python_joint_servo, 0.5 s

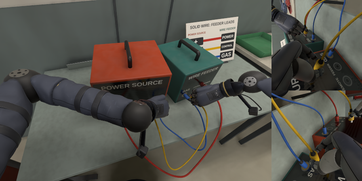R joints 81 85 -97 114 112 -43 -109, 467 -323 124, 62 1 -78, -30 93 -22, 8, tips 16 30 124, 16 60 126, 6 45 63, -10 43 56, -22 42 51. L joints 82 10 -96 124 32 -78 16, 410 -98 171, 68 16 -72, -6 99 15, 6, tips 16 -33 124, 15 -63 125, 7 -45 63, -10 -43 56, -22 -41 51. Torso joints 697. Base. Head -6 49. Camera 128 -8 606, 66 -6 -75, -10 -100 0
right.servo_j([1.412, 1.478, -1.692, 1.991, 1.950, -0.750, -1.904])
right.gripper.move(0.008)
right.move_thumb(0.016, 0.030, 0.124)
right.move_index(0.016, 0.060, 0.126)
right.move_middle(0.006, 0.045, 0.063)
right.move_ring(-0.010, 0.043, 0.056)
right.move_little(-0.022, 0.042, 0.051)
left.servo_j([1.433, 0.177, -1.677, 2.172, 0.556, -1.368, 0.287])
left.gripper.move(0.006)
left.move_thumb(0.016, -0.033, 0.124)
left.move_index(0.015, -0.063, 0.125)
left.move_middle(0.007, -0.045, 0.063)
left.move_ring(-0.010, -0.043, 0.056)
left.move_little(-0.022, -0.041, 0.051)
torso.move(0.697)
base.move(0.000, 0.000, 0.000)
head.move(-0.099, 0.850)

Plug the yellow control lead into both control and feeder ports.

right.servo_j([1.323, 1.475, -1.677, 1.791, 2.107, -0.698, -2.384])
right.gripper.move(0.000)
right.move_thumb(0.017, 0.053, 0.116)
right.move_index(0.020, 0.036, 0.116)
right.move_ring(-0.011, 0.043, 0.055)
right.move_little(-0.021, 0.041, 0.051)
left.servo_j([1.293, 0.204, -1.764, 2.066, 0.379, -1.210, 0.300])
left.gripper.move(0.000)
left.move_thumb(0.018, -0.054, 0.116)
left.move_index(0.019, -0.041, 0.117)
left.move_little(-0.021, -0.041, 0.051)
